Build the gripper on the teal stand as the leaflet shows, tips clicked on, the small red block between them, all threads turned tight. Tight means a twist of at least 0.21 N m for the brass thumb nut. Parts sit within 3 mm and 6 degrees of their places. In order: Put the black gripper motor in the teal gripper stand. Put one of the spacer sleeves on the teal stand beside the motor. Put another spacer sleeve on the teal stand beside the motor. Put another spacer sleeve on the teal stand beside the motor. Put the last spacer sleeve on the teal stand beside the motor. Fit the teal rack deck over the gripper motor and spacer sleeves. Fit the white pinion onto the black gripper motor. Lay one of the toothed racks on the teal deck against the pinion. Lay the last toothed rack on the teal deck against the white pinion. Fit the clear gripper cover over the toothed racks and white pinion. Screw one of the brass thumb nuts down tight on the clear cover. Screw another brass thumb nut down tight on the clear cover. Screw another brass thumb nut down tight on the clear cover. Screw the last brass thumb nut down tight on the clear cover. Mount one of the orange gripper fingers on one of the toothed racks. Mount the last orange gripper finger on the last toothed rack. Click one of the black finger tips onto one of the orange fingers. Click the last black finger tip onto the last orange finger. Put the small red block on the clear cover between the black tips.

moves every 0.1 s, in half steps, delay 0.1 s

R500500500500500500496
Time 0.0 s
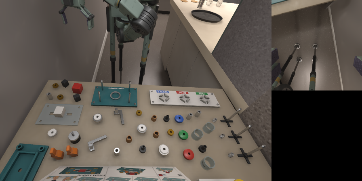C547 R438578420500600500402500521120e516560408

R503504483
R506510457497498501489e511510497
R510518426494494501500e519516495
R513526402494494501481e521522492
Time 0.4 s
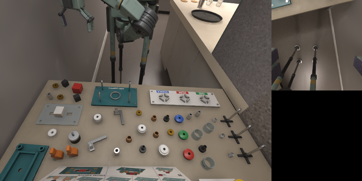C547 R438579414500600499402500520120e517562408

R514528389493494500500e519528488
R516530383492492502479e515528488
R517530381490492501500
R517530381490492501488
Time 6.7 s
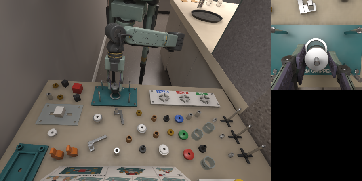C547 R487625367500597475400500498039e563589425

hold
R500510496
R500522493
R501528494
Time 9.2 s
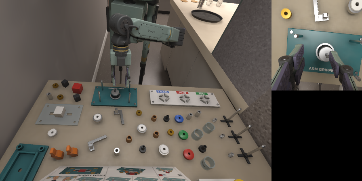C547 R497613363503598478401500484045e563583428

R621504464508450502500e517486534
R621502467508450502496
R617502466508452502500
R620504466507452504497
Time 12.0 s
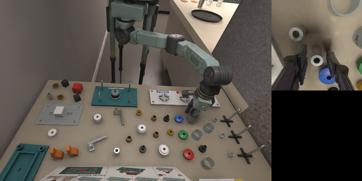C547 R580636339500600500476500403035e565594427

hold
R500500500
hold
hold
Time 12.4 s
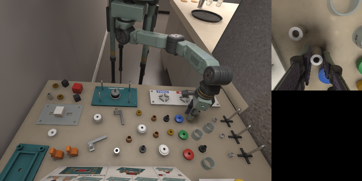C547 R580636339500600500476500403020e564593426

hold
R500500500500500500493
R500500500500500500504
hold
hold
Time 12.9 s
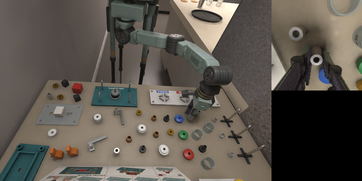C547 R580636339500600500476500403019e565593426

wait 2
R500484500
R496464500
R478436505
R457422513
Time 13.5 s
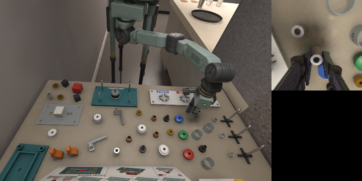C547 R579631339500600500476499403019e564592426

R430434522
R407452529
R391464532502500501500
R387466534
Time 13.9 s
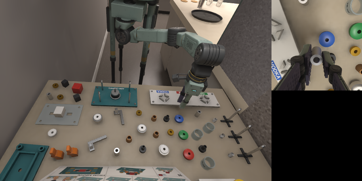C547 R563618344501600499476499403019e564585430

R387468534
R390468533
R388470532
R386470533
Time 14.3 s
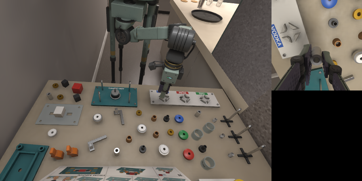C547 R539611351501600499476499403019e565580433

R387468534
R390468533
R395474529
R403484527
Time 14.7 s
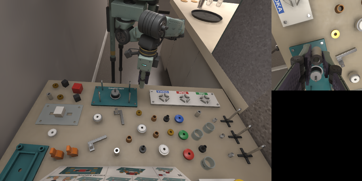C547 R515605358501600499476499403019e561575431

R442508518
R477526507
R497524501
hold
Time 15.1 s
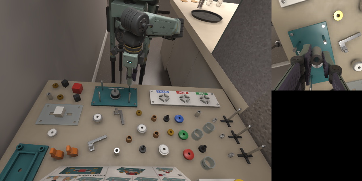C547 R505607361500600500476500403019e558574428

hold
hold
R499500486
R501504472
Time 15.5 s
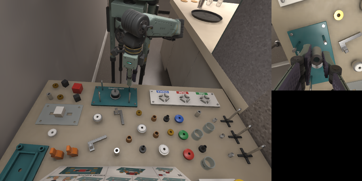C547 R505607361500600500476500403019e559575428

R501520472
R501534479
R502534489
R499524497
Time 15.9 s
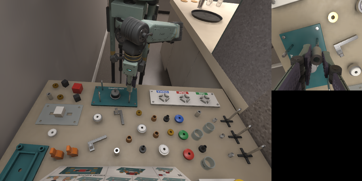C547 R505612356500600500476500403019e557577425

R500518500
R500520500
R500530500
R500542500
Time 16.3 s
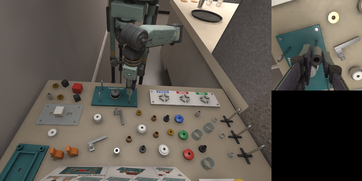C547 R505617356500600500476500403019e558579425

R500548500
R500548500
R500550500
R500544500
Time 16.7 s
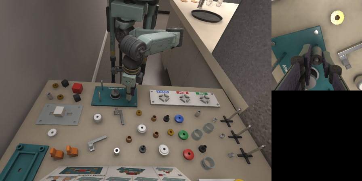C547 R505627356500600500476500403019e560583425

R500532500
R500520500
R500510500
hold
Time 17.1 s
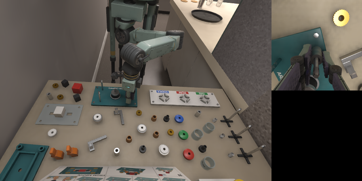C547 R505633356500600500476500403019e561587425

hold
R500502500500500500510
hold
hold
hold
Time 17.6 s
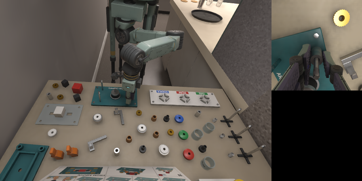C547 R505633356500600500476500403025e562587425

R500490500
R500472500
R496446500500498500500
R486418501500494500500
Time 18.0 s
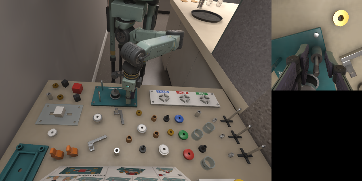C547 R505631356500600500476500403029e561586425

R460412501500484500500
R426428501502472501500
R397454503502462501500
R383482503501456498500
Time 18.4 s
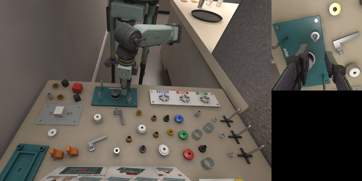C547 R497614356499600500488500401029e554577422

R379498503501452498503
R377502502500452500500
R380502501499454502500e426490457
R379504503497452501500e422506452
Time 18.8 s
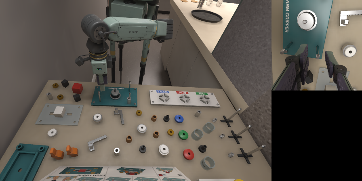C547 R471612356500600501521501402032e539570413

R377504502497452501500e416514450
R379504503500454500500e409506460
R379502503500452500500
R381502502499452502500
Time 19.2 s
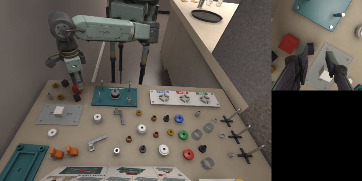C547 R445613357501600500554500416032e520571403

R380504501499452502503
R381510502499454502500
R397526503497460501500
R423552502497470501500
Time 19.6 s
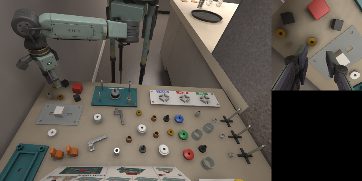C547 R419614357501600501579500439034e497570399

R453566499499482502500
R483558497
R498538499
hold
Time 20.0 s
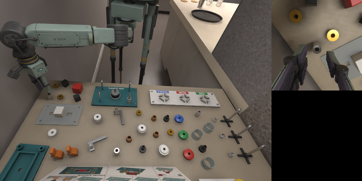C547 R408626357500600500588500452035e488575397

hold
hold
R498510499
R498520499
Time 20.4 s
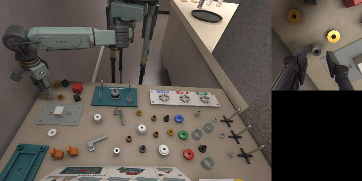C547 R408627357500600500588500452035e489576396

R498532499
R500536500
R500534500
R500524500
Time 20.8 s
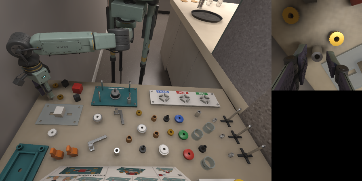C547 R408634357500600500588500452035e490578395

R500514500
hold
hold
R500498500500500500479
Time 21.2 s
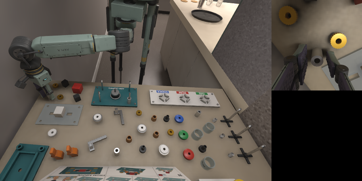C547 R408637357500600500588500452035e490580395

hold
hold
hold
hold
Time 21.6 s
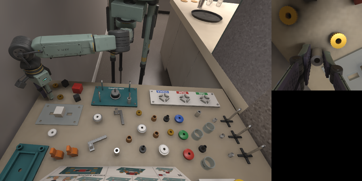C547 R408636357500600500588500452019e490580395

hold
hold
R500500500500500500494
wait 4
R503482499
R507458500
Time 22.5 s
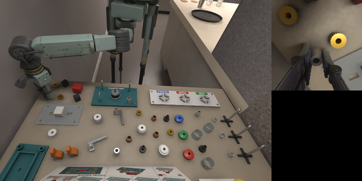C547 R408636357500600500588500452018e490580395

R524432499
R549420500
R581426498e566484508
R604442499e586494509
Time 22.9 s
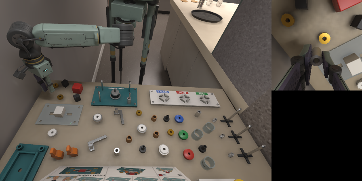C547 R415622357500600499588500452018e494574397

R618454495
R620454496
R621454497
R620458496
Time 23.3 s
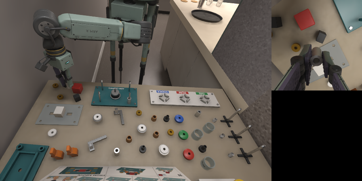C547 R440611356499600499588500452018e513571401

R615462496
R603470497
R567498499
R529526499
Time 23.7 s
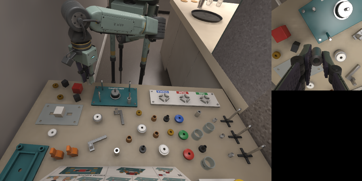C547 R463604356499600500588500452018e530568409

R506526499
R500510500
hold
hold
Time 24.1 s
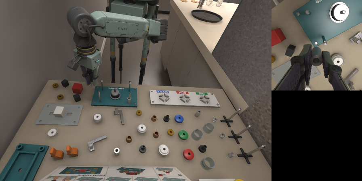C547 R464608356500600500588500452018e533570410

R512500496
R525504494
R528518493
R520532494
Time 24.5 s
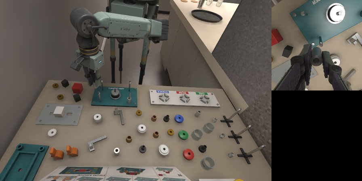C547 R468608355500600500588500452018e535570410

R509534496
R503526499
R502520501
R502520501
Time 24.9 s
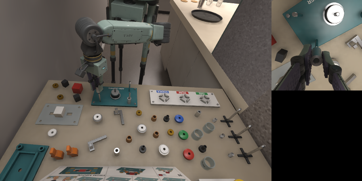C547 R469615355500600500588500452018e538573410

R500530500
R498540499
R498548499
R500550500
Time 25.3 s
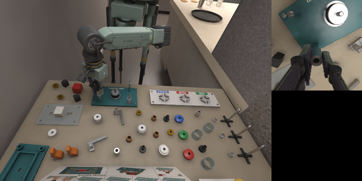C547 R470622355500600500588500452018e539576410

R500550500
R500544500
R500534500
R500520500
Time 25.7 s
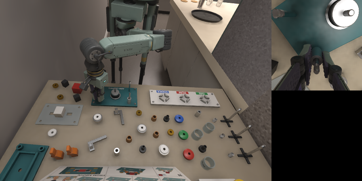C547 R470632355500600500588500452018e541580409

R500508500
hold
hold
R500502500500500500511
hold
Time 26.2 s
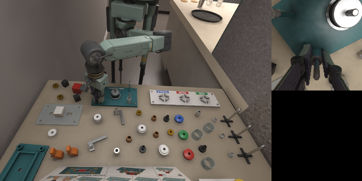C547 R470633355500600500588500452018e541582409

hold
hold
hold
hold
R500490500
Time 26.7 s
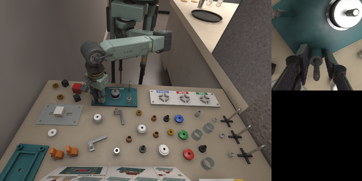C547 R470634355500600500588500452029e541582409

R500470500
R506444499
R515416498
R542408497
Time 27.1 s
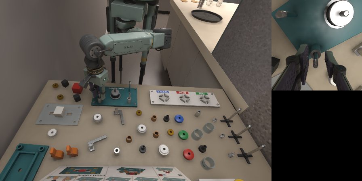C547 R470625354500600500588500452029e541579409

R577424493
R605454490
R620480489
R624494490
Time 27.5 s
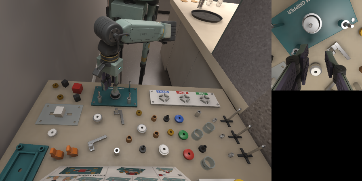C547 R488611353500600500588500452029e546573416

R624498490
R624498490
R625496488
R625498488500498500503
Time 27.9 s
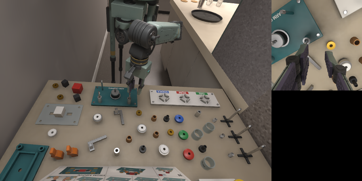C547 R514610351500600500587500452029e556576425

R622498488
R627498489499500497500
R622496488
R622498488
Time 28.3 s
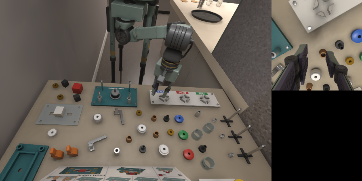C547 R541610348499600500588501452032e562578431

R625498488
R625498488
R622498488
R622506488
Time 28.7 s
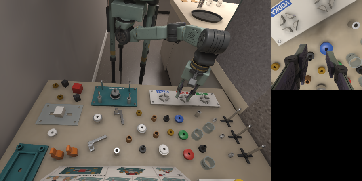C547 R568609346499600500588501452032e563579431

R609522487
R591546490
R559570492
R535576493
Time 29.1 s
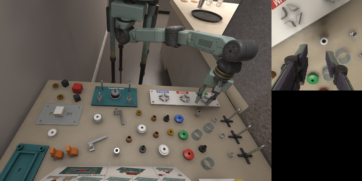C547 R589616345499600500588501452032e559582425

R514562497
R501540498
R498516499
hold
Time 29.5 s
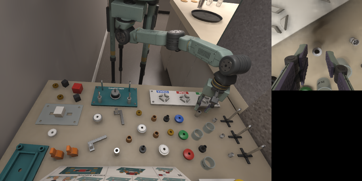C547 R592627344500600500588500452032e563588427

hold
R499508497
R499518497
R499530497
R501536498
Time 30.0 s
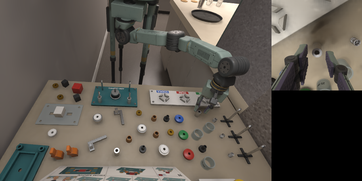C547 R592629344500600500588500452032e564589427

R500534500
R502524501
R502512501
hold
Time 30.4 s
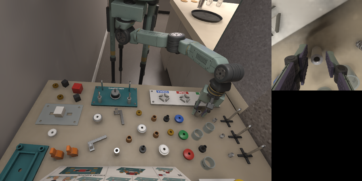C547 R592636344500600500588500452032e566592428

hold
R500498500500500500481
hold
hold
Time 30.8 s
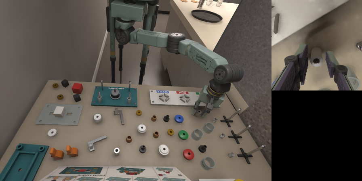C547 R592636344500600500588500452031e566593428

hold
hold
hold
R500500500500500500494
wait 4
R498484499
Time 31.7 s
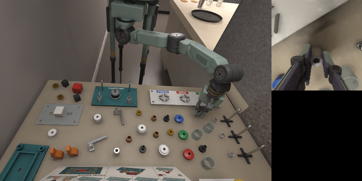C547 R592636344500600500588500452018e566593428

R494462501
R479436508
R460424515
R430430525
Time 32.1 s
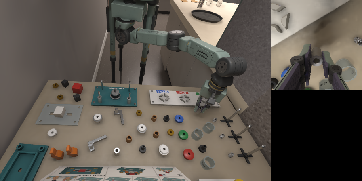C547 R589627345500600500588499452018e565589429

R406448534
R396462539
R390464541
R389464539e509486524
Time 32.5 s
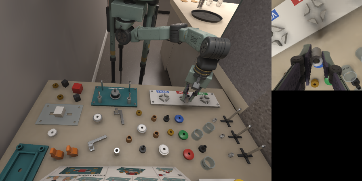C547 R570616352501600499588498452018e568582437

R389466539
R389466539
R390466541
R389464539
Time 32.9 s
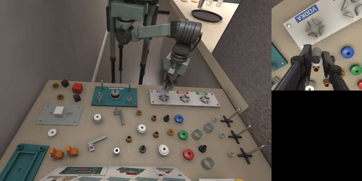C547 R546608360501600499588499452018e569578442

R391466539
R390466538
R390466538
R389468539e477482476
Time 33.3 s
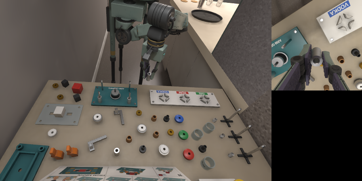C547 R523601368501600499588499452018e566572442

R394476538
R410508531
R434542523
R465552511
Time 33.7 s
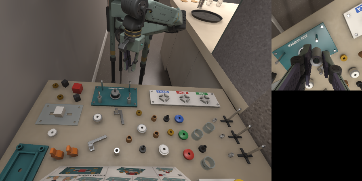C547 R503600376501600500588499452018e562568438

R486546503
R498524499
R500508500
hold
